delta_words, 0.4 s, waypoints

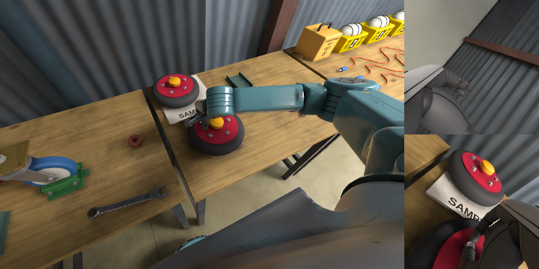R 1 480 400, 0 100 0, -27 0 96, 2, tips 18 34 106, 18 58 108, 7 45 62. L -552 -98 72, -34 -2 94, 90 26 34, 96, tips 15 12 123, 21 -106 124, 4 -106 125. Base. Head -25 54. Camera 534, 0 81 59, 100 0 0

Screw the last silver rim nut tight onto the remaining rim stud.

R right 1 near 2 cw 44 close 2t500508496i502491495m500500501 L right 0 tipaway 0 E502500
